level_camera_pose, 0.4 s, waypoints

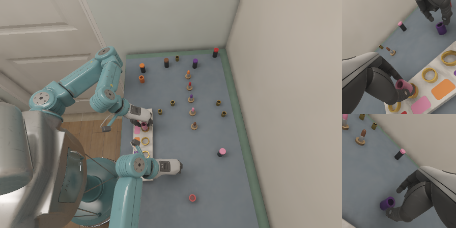R -25 735 120, 1 100 0, 100 -1 6, 26, tips 15 19 124, 15 75 125, 6 43 74. L -134 724 302, 0 100 0, -100 0 -5, 9, tips 15 -29 124, 15 -63 125, 7 -44 63. Base. Camera 799, -3 90 44, 100 3 0
R494684280501600500600499506026t500500500i500500500m500500500 L467681325500600500400500495009t500500500i500500500m500500500 B500500500

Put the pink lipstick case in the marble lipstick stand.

R493688280500600500600500506025 L466683325500600500400500495000t501485495i502514495m500500501
